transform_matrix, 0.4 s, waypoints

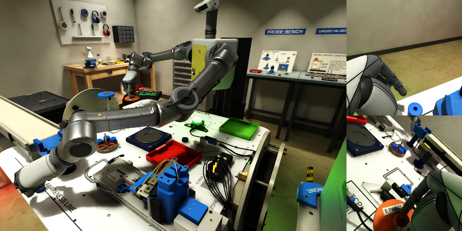R 531 -51 119, 0 0 -100, 59 81 0, 11, tips 16 32 134, 17 70 135, 7 48 68, -11 47 60. L 851 535 48, 30 -51 -81, -86 -51 0, 24, tips 14 -23 134, 17 -79 135, 7 -47 80, -11 -44 72. Base. Camera 563 1048 450, -24 -88 -40, -97 26 0
right matrix: -0.805 0.593 -0.001 0.531 0.593 0.805 -0.003 -0.051 -0.001 -0.003 -1.000 0.119; gripper: 0.011; thumb: 0.016 0.032 0.134; index: 0.017 0.070 0.135; middle: 0.007 0.048 0.068; ring: -0.011 0.047 0.060
left matrix: 0.412 -0.862 0.297 0.851 -0.697 -0.508 -0.506 0.535 0.587 0.002 -0.810 0.048; gripper: 0.024; thumb: 0.014 -0.023 0.134; index: 0.017 -0.079 0.135; middle: 0.007 -0.047 0.080; ring: -0.011 -0.044 0.072
base: 0.000 0.000 0.000

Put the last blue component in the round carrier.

right matrix: -0.805 0.593 -0.002 0.531 0.593 0.805 -0.003 -0.051 0.000 -0.003 -1.000 0.119; gripper: 0.000; thumb: 0.018 0.048 0.129; index: 0.019 0.055 0.130
left matrix: 0.414 -0.858 0.305 0.860 -0.693 -0.514 -0.506 0.520 0.591 -0.002 -0.807 0.026; gripper: 0.019; thumb: 0.015 -0.028 0.134; index: 0.017 -0.075 0.135
